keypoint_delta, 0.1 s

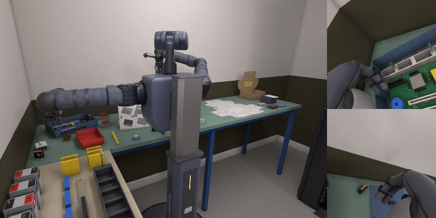R -45 219 1503, -1 100 0, 1 0 100, 29, tips 15 25 124, 24 69 125, 7 69 125, -10 40 66, -21 39 60. L -684 453 1136, 0 100 0, 86 0 -51, 33, tips 15 -23 125, 24 -71 125, 6 -71 126, -10 -40 66, -21 -39 59. Base. Camera 547, 0 31 95, 100 -1 0

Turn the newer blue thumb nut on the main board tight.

R500500500t500500500i501500499r500500500l500500500 L500504500496500502504500498t500500500i500500500r500499499l500500500
